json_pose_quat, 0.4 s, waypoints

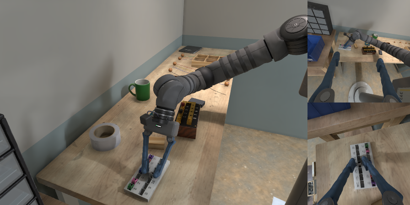R 656 -234 39, 44 29 -85, 56 -83 0, 22. L 355 2 412, 39 -74 -55, -87 -49 5, 124. Camera 863 156 527, -43 -76 -49, -87 50 -2
{"right": {"position": [0.656, -0.234, 0.039], "rotation": [0.080, -0.920, -0.281, -0.263], "gripper": 0.022}, "left": {"position": [0.355, 0.002, 0.412], "rotation": [0.258, 0.766, -0.433, 0.397], "gripper": 0.124}}

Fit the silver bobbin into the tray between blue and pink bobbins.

{"right": {"position": [0.656, -0.234, 0.033]}}
